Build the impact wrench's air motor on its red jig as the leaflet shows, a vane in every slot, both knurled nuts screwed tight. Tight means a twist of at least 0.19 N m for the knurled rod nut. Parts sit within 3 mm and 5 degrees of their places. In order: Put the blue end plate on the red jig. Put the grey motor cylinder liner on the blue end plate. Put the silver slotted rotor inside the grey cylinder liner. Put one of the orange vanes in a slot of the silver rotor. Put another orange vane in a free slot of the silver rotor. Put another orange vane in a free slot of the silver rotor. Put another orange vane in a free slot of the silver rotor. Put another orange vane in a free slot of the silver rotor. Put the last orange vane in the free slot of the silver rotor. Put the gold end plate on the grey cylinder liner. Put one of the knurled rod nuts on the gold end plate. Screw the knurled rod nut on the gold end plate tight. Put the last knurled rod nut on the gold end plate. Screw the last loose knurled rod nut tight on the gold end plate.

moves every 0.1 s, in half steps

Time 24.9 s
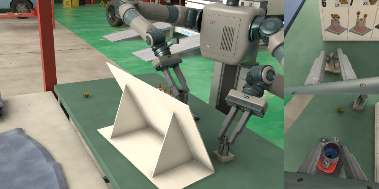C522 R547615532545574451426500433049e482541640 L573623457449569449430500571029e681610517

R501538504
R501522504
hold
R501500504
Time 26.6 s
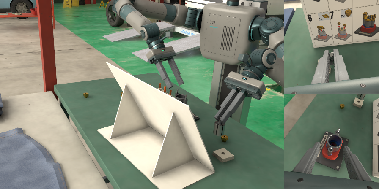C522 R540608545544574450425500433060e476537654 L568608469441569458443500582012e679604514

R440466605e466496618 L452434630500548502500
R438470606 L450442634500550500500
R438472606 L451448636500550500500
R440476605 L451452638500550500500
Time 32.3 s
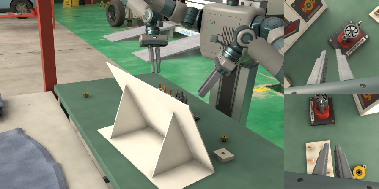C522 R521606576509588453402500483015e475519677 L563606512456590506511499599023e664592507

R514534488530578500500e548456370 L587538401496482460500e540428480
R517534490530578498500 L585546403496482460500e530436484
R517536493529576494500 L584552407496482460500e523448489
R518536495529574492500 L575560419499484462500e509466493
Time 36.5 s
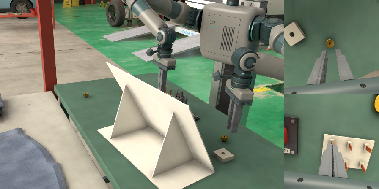C522 R528629573500600500455500590002e488523637 L587628485500600500492500600023e668578504

R508442487500506500500e514470498
R523422464500516500500e530460482
R538414442500526498500e547458461
R548414424500530500500
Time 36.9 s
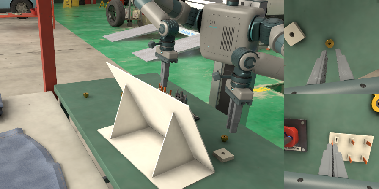C522 R531618567500600500462500593002e493516635 L587628485500600500492500600023e668578504

R551418416500532500500
R552424414500532500500
R554428411498532500500
R556434409498532500500
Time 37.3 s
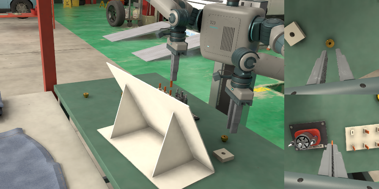C522 R540605553500600500480500598002e504511625 L587628485500600500492500600023e668578503

R557446407498532500500
R558466409498530500500
R548490424498526500500
R531516451498522500500
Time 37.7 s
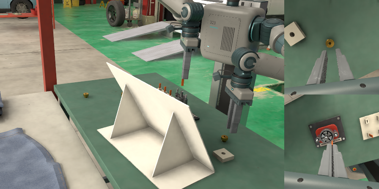C522 R550598537500600500498500600002e517511613 L587628485500600500492500600023e668578504

R515524476498516500500
R503520493
hold
R501500504
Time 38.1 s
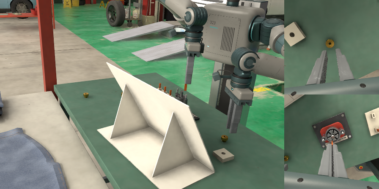C522 R551602533500600500505500600002e520513610 L587628485500600500492500600023e668578503

hold
hold
R501506504
R499514504
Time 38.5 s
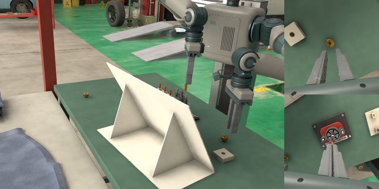C522 R552602533500600500505500600002e520513610 L587628485500600500492500600023e668578504

R499524504
R498528502500500498500
R500528502
R500524502
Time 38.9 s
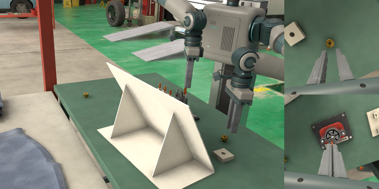C522 R551606534500600500505500600002e519515609 L587628485500600500492500600023e668578504

R501522504
R501524504
R499530504
R498534502
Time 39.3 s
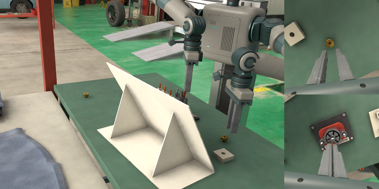C522 R551611534500600500505500600002e519518609 L587628485500600500492500600023e668578504

R498532502
R498526502
R501516504
hold
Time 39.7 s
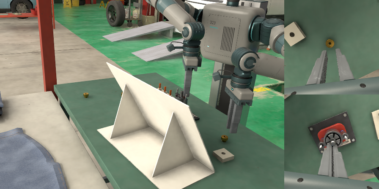C522 R551616533500600500505500600002e518521608 L587628485500600500492500600023e668578504

hold
hold
R500498502500498500514
R500498502500498500509
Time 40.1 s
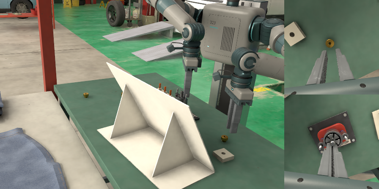C522 R551616534500600500505500600015e518521608 L587628485500600500492500600023e668578504

hold
hold
hold
hold
R499472504
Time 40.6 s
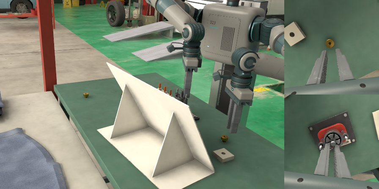C522 R551616533500600500504500600011e518521608 L587628485500600500492500600023e668578504

R499446508
R493432533500492500500
R489440564500482500500
R479466596500472500500
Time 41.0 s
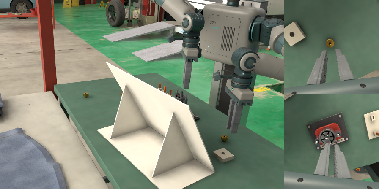C522 R550607539500600500498500600011e516515612 L587628485500600500492500600023e668578503

R476490615500468500500
R475512625500466500500
R475526625502466500500e436488572
R477538622502466500500
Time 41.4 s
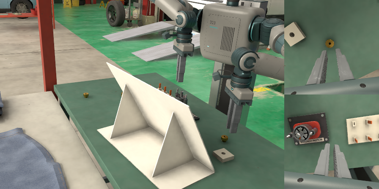C522 R546609559500600499479501598011e504510625 L587628485500600500492500600023e668578504

R477546619502466500500
R479556606502468500500
R482564589502470500500
R489564562502474500500
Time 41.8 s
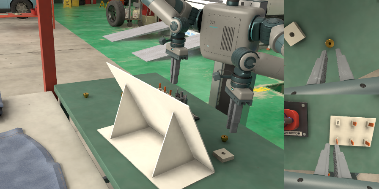C522 R542619576500600500461500592011e495511635 L587628485500600500492500600023e668578504

R495554537500480500500
R498534516500488500500
hold
R501504504
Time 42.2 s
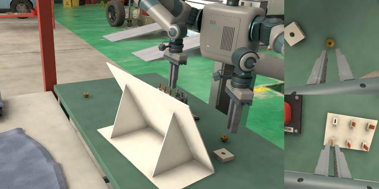C522 R542625579500600500454500589011e493516636 L587628485500600500492500600023e668578504

hold
hold
R500510502500500500504
R500520502
R501526504
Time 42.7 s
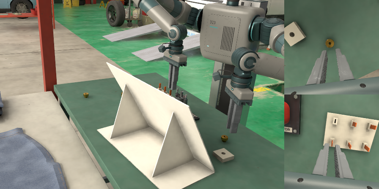C522 R542627579500600500454500589015e493517635 L587628485500600500492500600023e668578504

R501522504500502500500
hold
R500506502
hold
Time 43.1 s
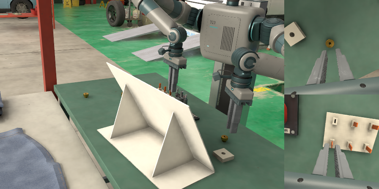C522 R542629579500600500455500589015e493519634 L587628485500600500492500600023e668578504

hold
hold
R501498504500500500485
hold
hold
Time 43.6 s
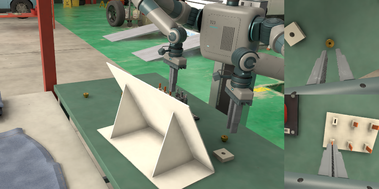C522 R542629579500600500455500589002e493519634 L587628485500600500492500600023e668578504

hold
R500496502
R500490502
R500478502
R500466498
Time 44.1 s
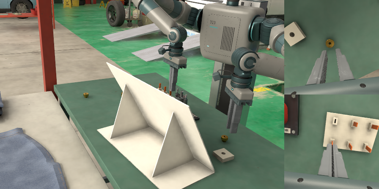C522 R542628579500600500455500589002e493518634 L587628485500600500492500600023e668578504

R499454492500494500500e505478507
R499448476500466500500e506484501
R499444462500434500500e505496495
R499448454500410500500e504510487
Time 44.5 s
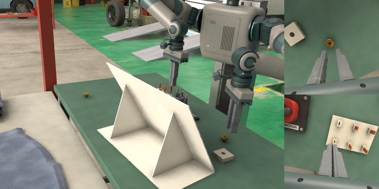C522 R542620576500600500441500581002e494515635 L587628485500600500492500600023e668578504

R501450447500402500500e504516483
R500452445500400500500e507516479
R500452443500400500500
R500452443500400500500
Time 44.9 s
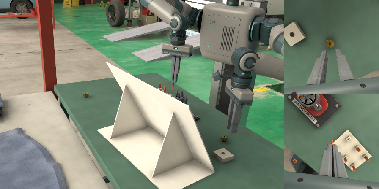C522 R542612566500600501406500535002e495517632 L587628485500600500492500600023e668578504

R500454441498398498500
R500458441498398498500
R498460442498398500500
R497462440500400500500
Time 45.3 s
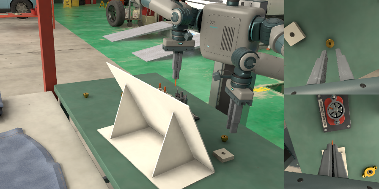C522 R542605556501600500403501476002e497521627 L587628485500600500492500600023e668578504

R499462437500398500500e530518457
R499466436500398500500
R499470436498400500500
R499478437498404500500
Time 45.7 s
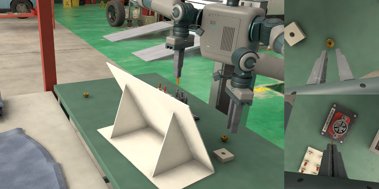C522 R541599545500600501433501426002e502524620 L587628485500600500492500600023e668578503

R500488441498410500500
R499504454498418500500
R499514466498428500500
R499522482498444500500
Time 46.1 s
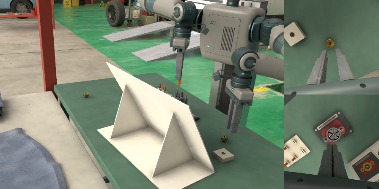C522 R541598535500600501476501403002e507529613 L587628485500600500492500600023e668578503

R499522492498458500500
R500514500498476500500
hold
hold
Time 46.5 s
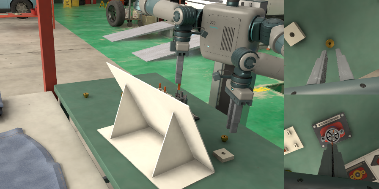C522 R541602534500600500495500400002e507531612 L587628485500600500492500600023e668578503

hold
R500506502500502500500
R500514502
R500524502
R501528504500502500500
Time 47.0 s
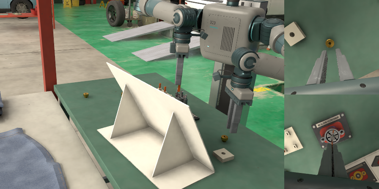C522 R541604534500600500494500400002e507533612 L587628485500600500492500600023e668578504

R501528504
R501524504
R501524504
R501524504
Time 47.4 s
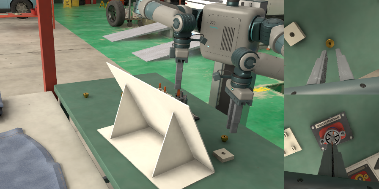C522 R541609534500600500494500400002e506535612 L587628485500600500492500600023e668578504

R500530502
R500532502
R502532502
R503526504
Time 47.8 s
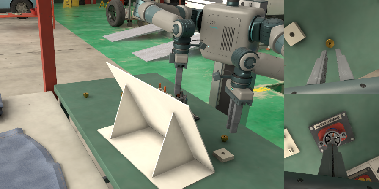C522 R541614534500600500494500400002e506539611 L587628485500600500492500600023e668578504

R501516504
R501506504
hold
hold
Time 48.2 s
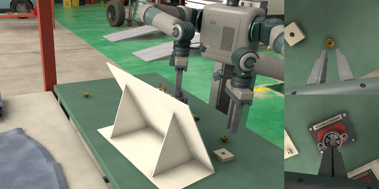C522 R542616534500600500494500400002e506540611 L587628485500600500492500600023e668578504

R500498502500500500514
R500498502500500500509
hold
hold
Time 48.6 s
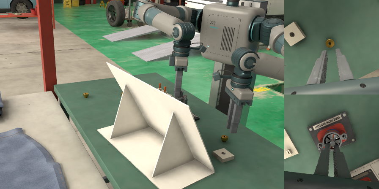C522 R542616534500600500494500400011e506540611 L587628485500600500492500600023e668578504

hold
hold
R499470504500498500500e504480501
R495446511500494500500
R482436541498484500500
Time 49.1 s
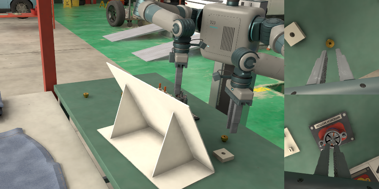C522 R541611534500600500496500400011e506537611 L587628485500600500492500600023e668578504

R469450577500476500500
R452476606500470500500
R448498619500468500500
R447518621500466500500
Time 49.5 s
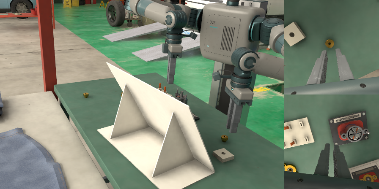C522 R534608551500600499513499401011e495533624 L587628485500600500492500600023e668578504

R449530620502466500500
R448540619502466500500
R450546616502468500500e439526596
R455552607502468500500
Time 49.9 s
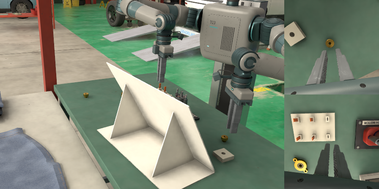C522 R525615570499600499532499405011e482536641 L587628485500600500492500600023e668578504

R459554597502470500500
R472554571502474500500
R482546545502482500500
R491532523502490500500
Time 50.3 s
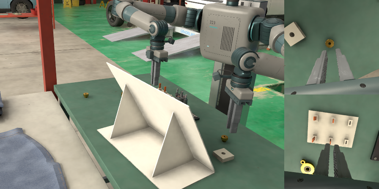C522 R520623581500600500545500411011e476542652 L587628485500600500492500600023e668578504

hold
R499504504500498500500
hold
R500498502
hold
R500504502500500500504
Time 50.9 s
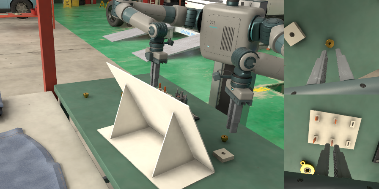C522 R520625582500600500547500412011e475543653 L587628485500600500492500600023e668578504

R500514502
R500522502
R500524502
R500518502
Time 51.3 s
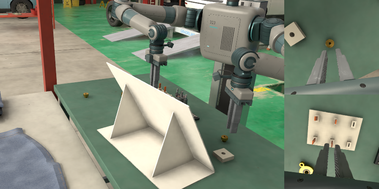C522 R520628582500600500547500412015e475545653 L587628485500600500492500600023e668578504

hold
hold
hold
R501498504500500500485
hold
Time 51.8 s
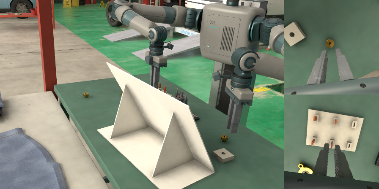C522 R520629582500600500547500412015e475546653 L587628485500600500492500600023e668578504

hold
hold
R500496502
R502478500
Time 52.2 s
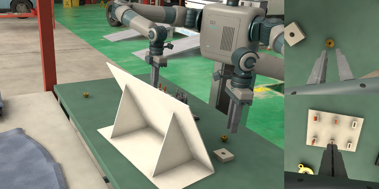C522 R520629582500600500547500412002e475546653 L587628485500600500492500600023e668578504

R503456495500498500500
R514434472500492500500
R526424444500482500500e529458447
R537424420500476500500e542458423
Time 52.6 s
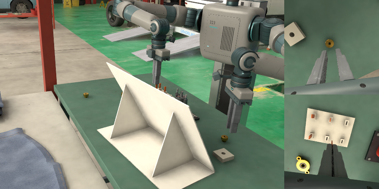C522 R522619576500600500552500415002e477541649 L587628485500600500492500600023e668578504

R543426407500474500500
R545430403498474500500
R547434402498474500500
R546438400498474500500
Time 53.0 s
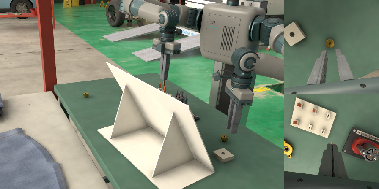C522 R530607559500600501564501424002e486535635 L587628485500600500492500600023e668578504

R548442398498474500500
R548448396498472500500
R550456396498472500500
R548470398498474500500
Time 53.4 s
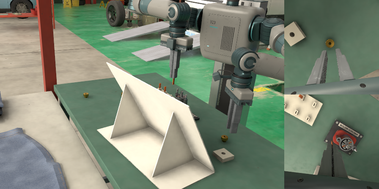C522 R538599541500600501576500435002e499532619 L587628485500600500492500600023e668578504

R543486407498476500500
R531510433496482501500
R519526461496486501500
R506526485
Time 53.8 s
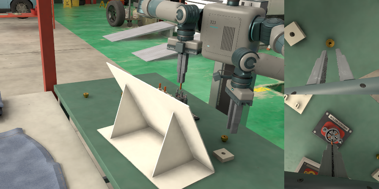C522 R543600530500600500582500443002e510534609 L587628485500600500492500600023e668578504

R502514498498496500500
hold
hold
hold
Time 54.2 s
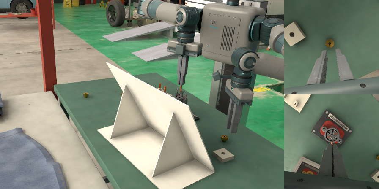C522 R544602529500600500583500444002e510535608 L587628485500600500492500600023e668578504

hold
R499504504
R499512504500498500500
R501524504e503510495
R501530504e503514493
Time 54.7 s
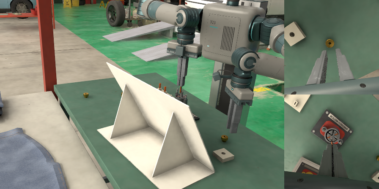C522 R544603530500600500584500445002e510536608 L587628485500600500492500600023e668578504

R501528504
R500524502
R499520504
R499518504500504500500
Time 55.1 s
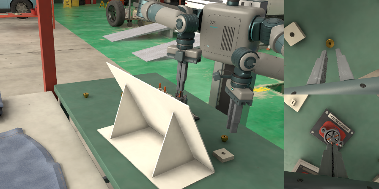C522 R544608530500600500584500445002e510538608 L587628485500600500492500600023e668578504

R497516507500522500500
R495516507500542500500
R492516511500568500500
R492516515500586500500
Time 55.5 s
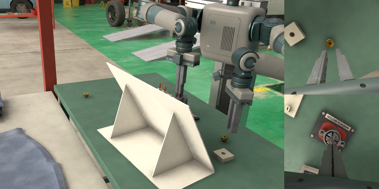C522 R543611530500600500571500429002e509539608 L587628485500600500492500600023e668578504

R493516519500598500500
R495514519500604500500
R495512519500602500500
R497510519500598500500
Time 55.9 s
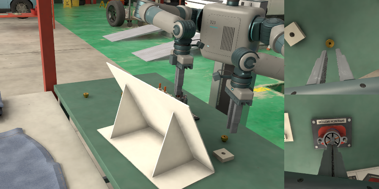C522 R542614533500600500520500402002e507539610 L587628485500600500492500600023e668578504

R499508518500582500500
R500506514500562500500e498496502
R501506508500524500500e502498500
R500504502500492500500
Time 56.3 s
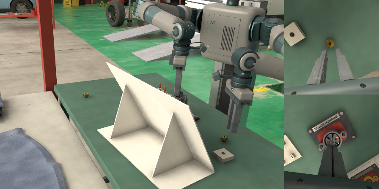C522 R541616535500600500480500402002e505538612 L587628485500600500492500600023e668578504

R502502498500470500500
R500500498500464500500
R500498498500474500500
hold
